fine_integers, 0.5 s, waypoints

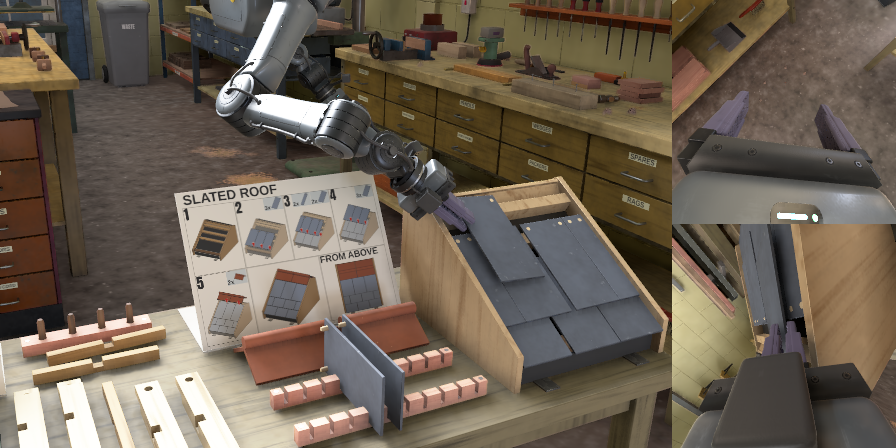R 143 -668 214, 76 -17 -63, -52 42 -74, 10. L 428 382 140, 55 -38 -74, -75 -61 -25, 94. Base. Camera -598 -1732 671, 39 85 -35, 91 -41 1
14302,-66828,21416,-11845,20515,-7657,1043,42779,38179,13989,25231,-13536,10895,9400,0,0,0

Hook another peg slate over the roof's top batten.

14276,-66797,21356,-11924,20515,-7680,1555,42776,38223,14009,25233,-13540,10894,9400,-10,3,0
